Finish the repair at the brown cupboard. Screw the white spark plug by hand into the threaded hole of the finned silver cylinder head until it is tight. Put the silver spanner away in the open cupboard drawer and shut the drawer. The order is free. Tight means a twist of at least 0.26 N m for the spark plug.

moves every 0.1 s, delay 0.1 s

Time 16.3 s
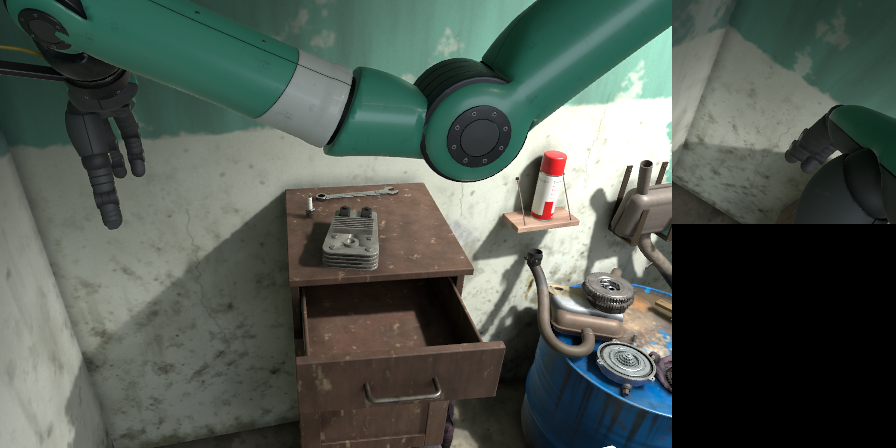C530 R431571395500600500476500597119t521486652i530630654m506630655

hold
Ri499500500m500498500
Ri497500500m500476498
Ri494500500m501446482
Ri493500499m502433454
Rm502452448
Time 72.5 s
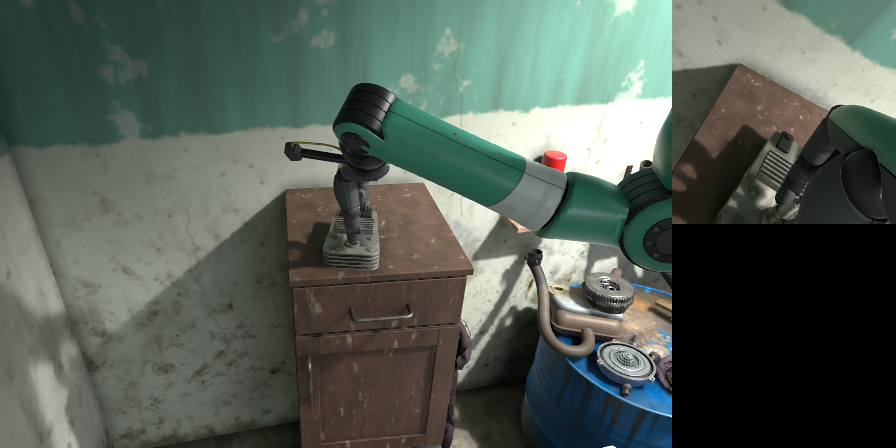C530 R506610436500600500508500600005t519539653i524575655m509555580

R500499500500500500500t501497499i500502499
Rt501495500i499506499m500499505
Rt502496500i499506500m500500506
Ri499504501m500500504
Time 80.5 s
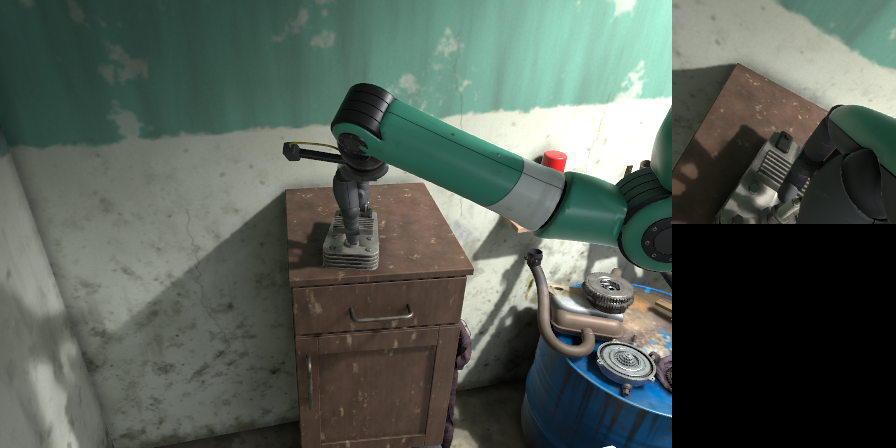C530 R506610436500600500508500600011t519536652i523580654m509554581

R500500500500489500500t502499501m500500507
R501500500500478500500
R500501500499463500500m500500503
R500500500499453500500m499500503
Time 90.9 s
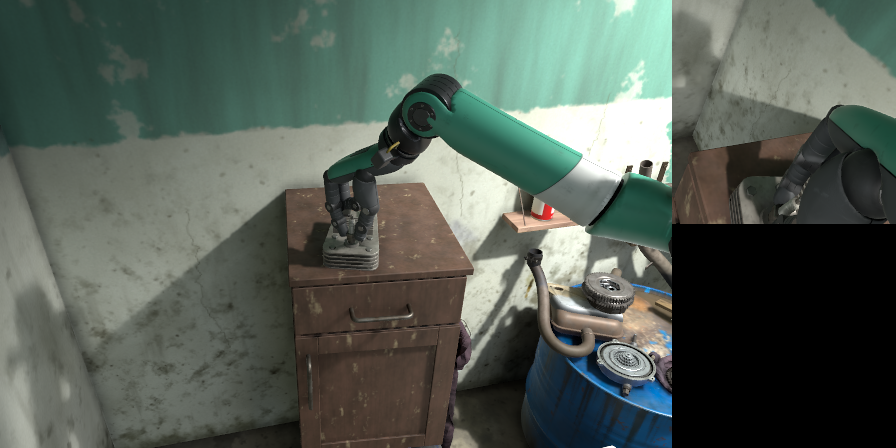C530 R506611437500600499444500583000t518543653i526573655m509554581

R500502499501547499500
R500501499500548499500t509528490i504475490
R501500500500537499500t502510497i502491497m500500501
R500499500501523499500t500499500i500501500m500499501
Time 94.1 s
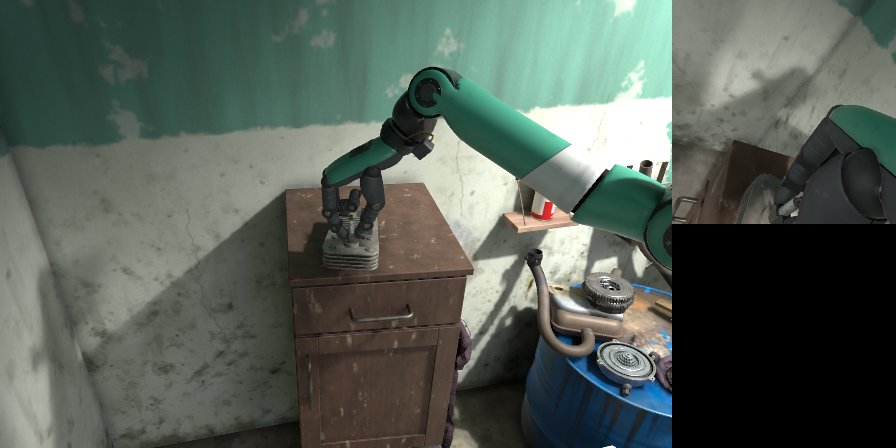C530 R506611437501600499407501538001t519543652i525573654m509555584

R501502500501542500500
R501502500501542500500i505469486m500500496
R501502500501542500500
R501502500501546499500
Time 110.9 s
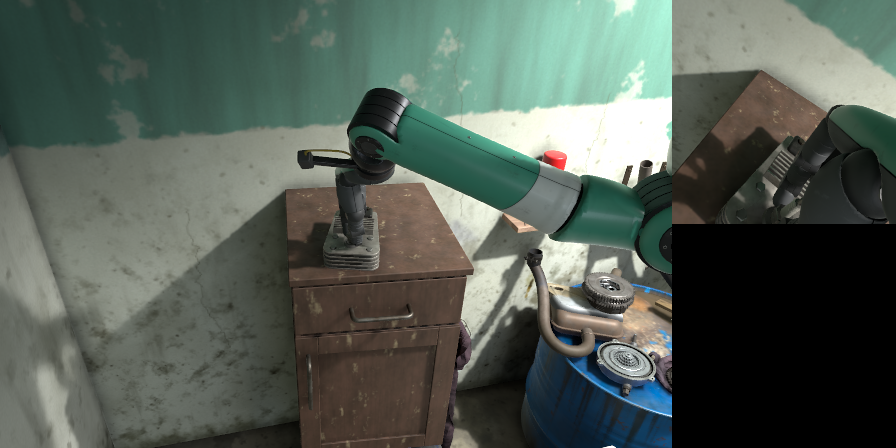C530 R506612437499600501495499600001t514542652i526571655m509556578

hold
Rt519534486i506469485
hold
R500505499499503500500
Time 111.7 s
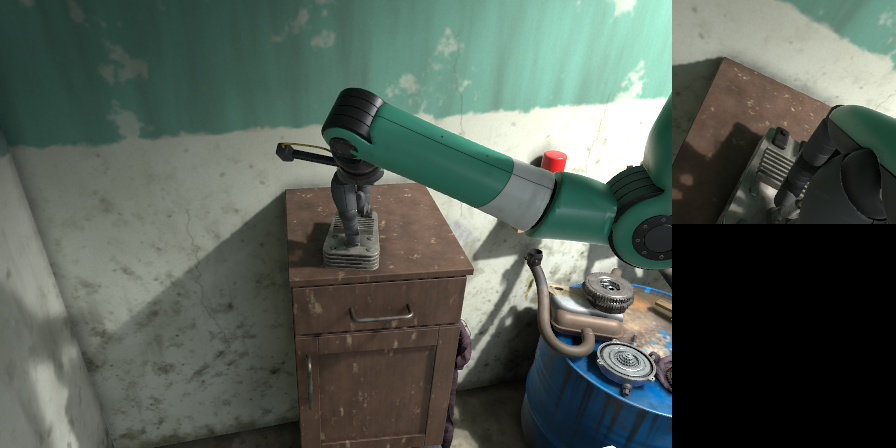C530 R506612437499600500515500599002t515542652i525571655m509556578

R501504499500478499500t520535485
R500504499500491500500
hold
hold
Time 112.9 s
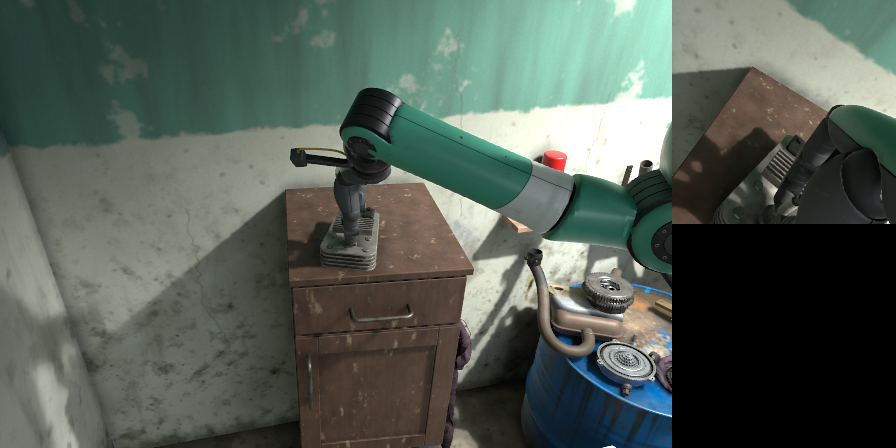C530 R506612437499600500499500600002t521542653i525572655m509556578

R501505499499522499500
R501505499499538499500
R501504499500512499500
R502504499500480499500t520535484
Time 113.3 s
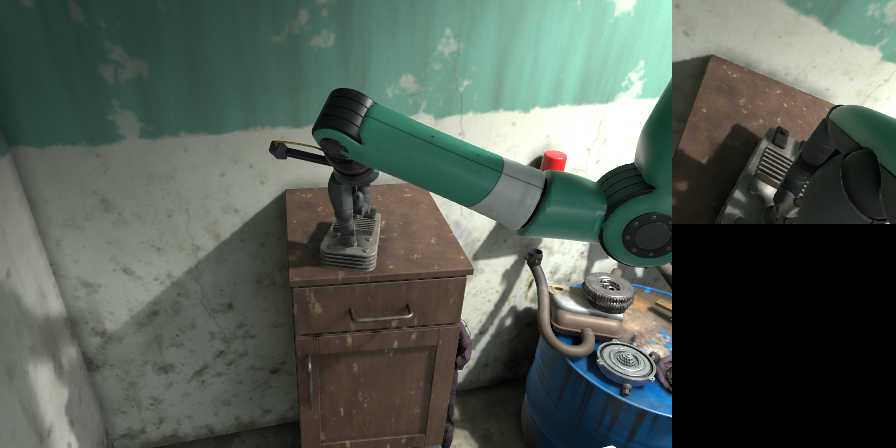C530 R505612437499600500523500597002t518542652i525572655m509556578

R502504500500479499500
hold
hold
hold
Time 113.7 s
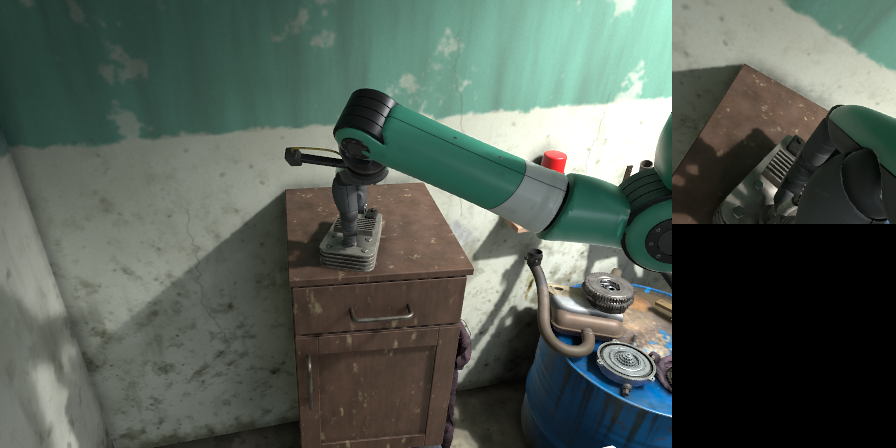C530 R506612437500600501505499600003t522541652i525572655m509556578

R501504500499521500500
R501504500499535500500
R501504499500510499500
R502504499500480498500
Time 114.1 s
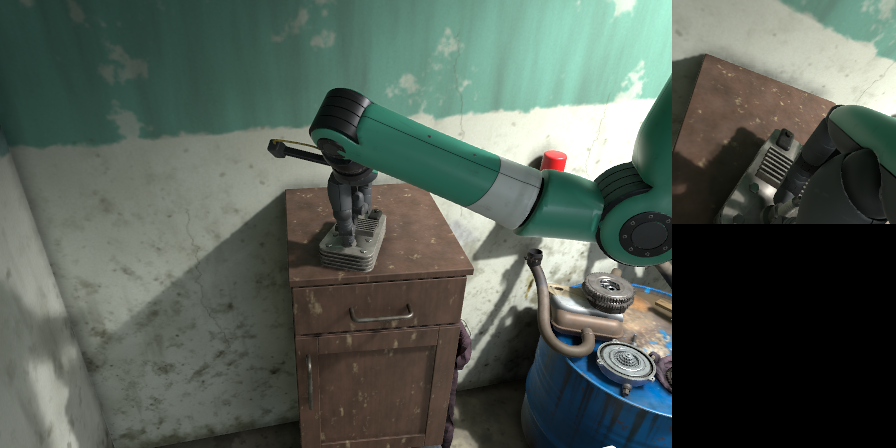C530 R505612437499600501527500596003t520542652i525572655m509556578

R502504499500480499500
hold
R501504499499499500500
hold
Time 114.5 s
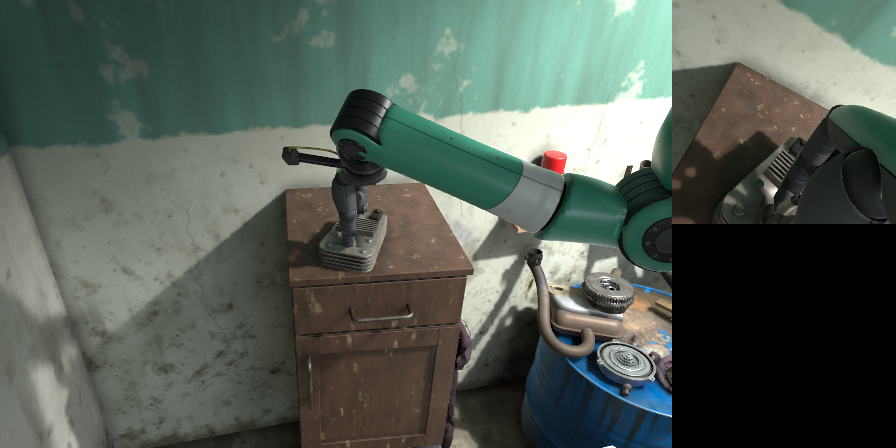C530 R506612437499600501508500600003t523541652i525572655m509556578

hold
R501504499500493499500t511527490i504476490
R501504499500487499500t504509497i501492497
R501502499499491500500t499499500i499500500
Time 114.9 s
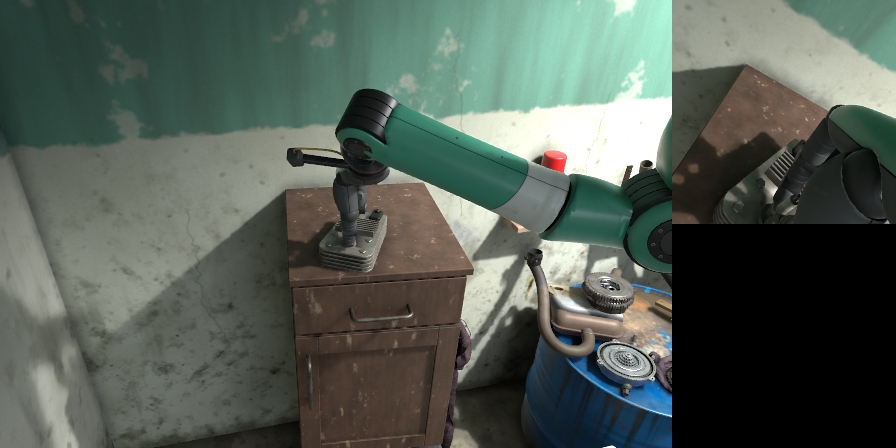C530 R506612437500600501498499600003t526541652i526573655m509556578

R500500499499497500500t498498500i499501500
R500498500t499498500i500501500
R500498500t500498500i500501500
Rt499495500i498505499m500499502
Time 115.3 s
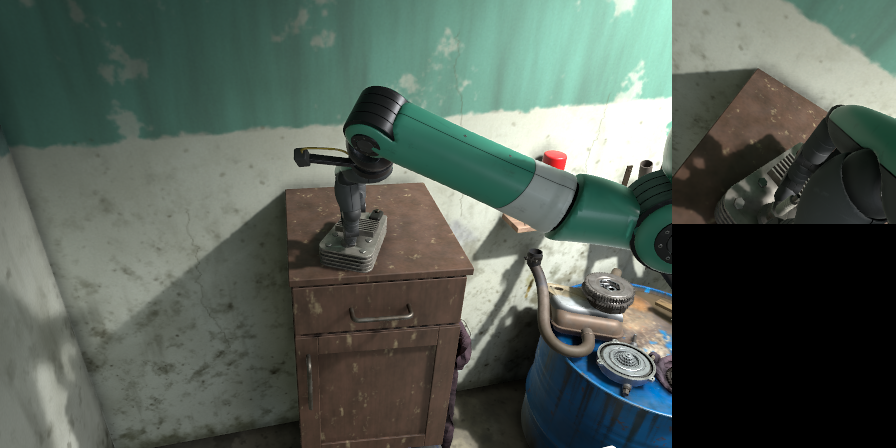C530 R506612437500600500495500600007t524539653i525576656m509556578

Rt499494500i498508499m500499507
Rt498496500
Rt498498501i499503500m500500505
R500497500500499500500t498497500i499503500m500500503
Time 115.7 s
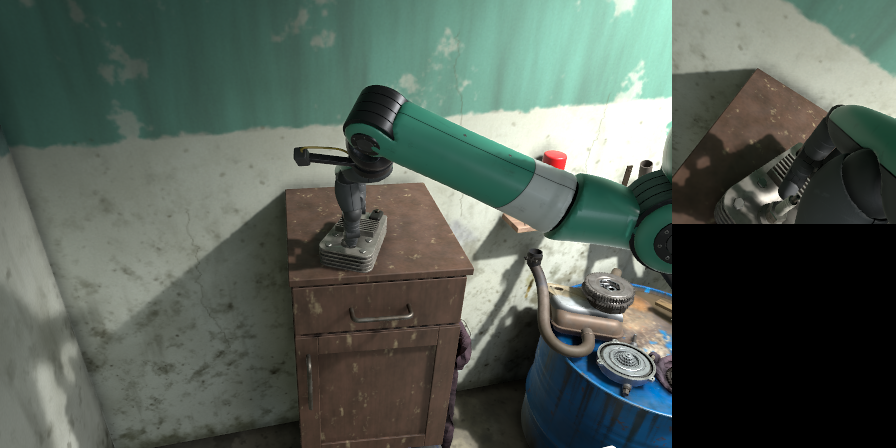C530 R506611437500600500495500600016t522534653i523584655m509555585

R500486500500495500500t499491500i499507500m500500503
R500474500500491500500t500487500i499512500
R499469499500489500500m500500503
R499468498500488500500m500500505
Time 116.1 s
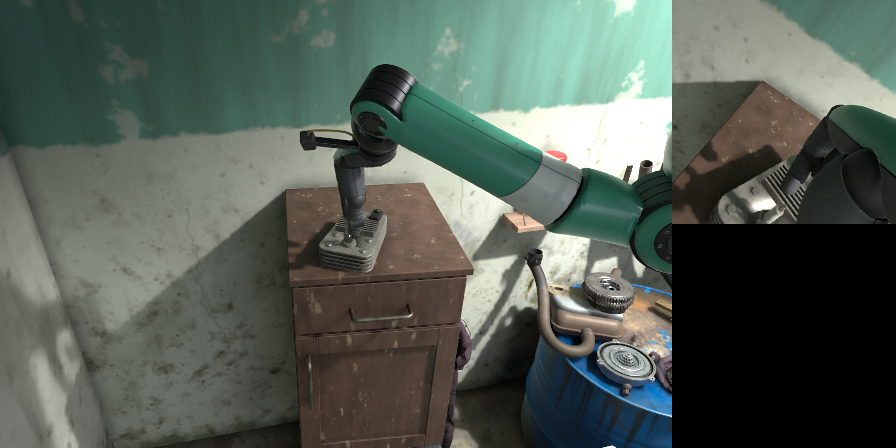C530 R506602436500600500483500599032t521522653i522594655m509555588

R500468493500488500500
R501469487500489499500
R501470482500489499500
R502473480500490500500
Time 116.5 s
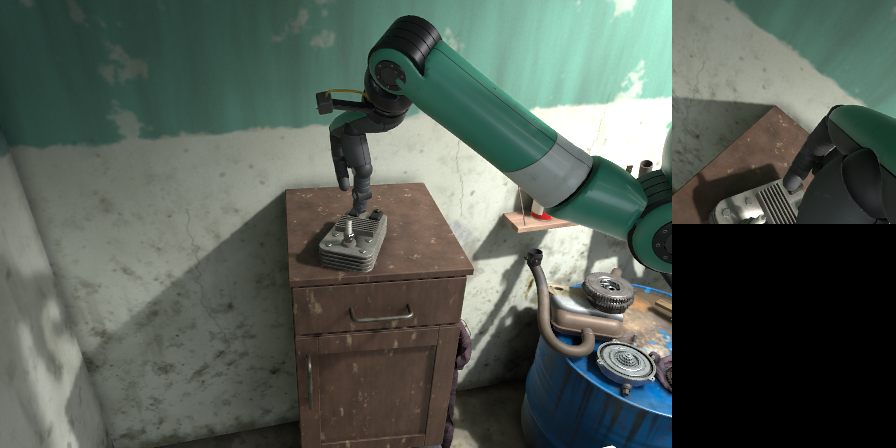C530 R506588431500600500466500594035t521520653i522596655m509555592

R502484487499494500500
hold
hold
hold
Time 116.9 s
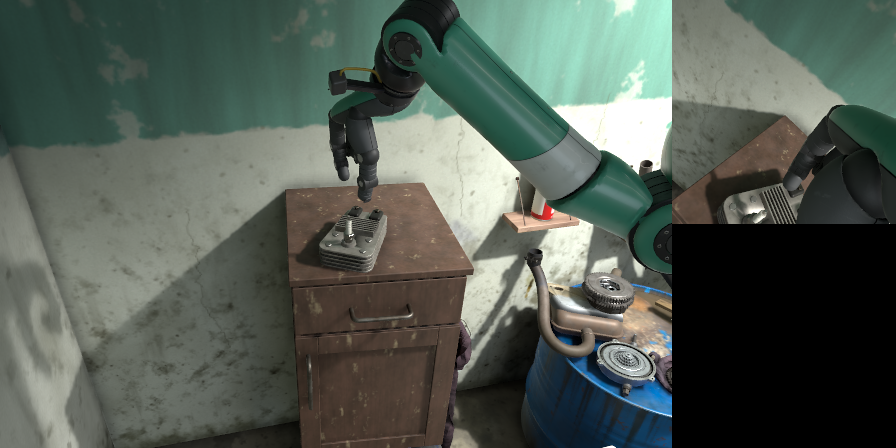C530 R506584428500600500461500592035t521520653i522596655m509555593

hold
hold
hold
hold
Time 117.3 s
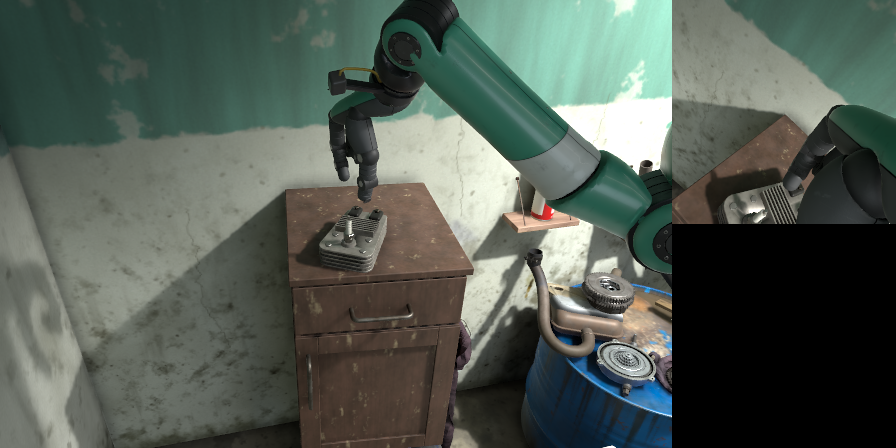C530 R506584428500600500461500592035t521520653i522596655m509555593

hold
hold
hold
hold
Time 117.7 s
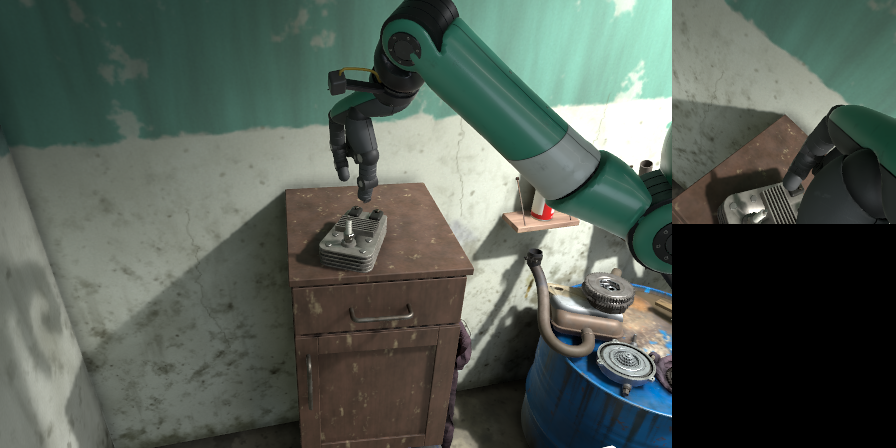C530 R506584428500600500461500592035t521520653i522596655m509555593

done
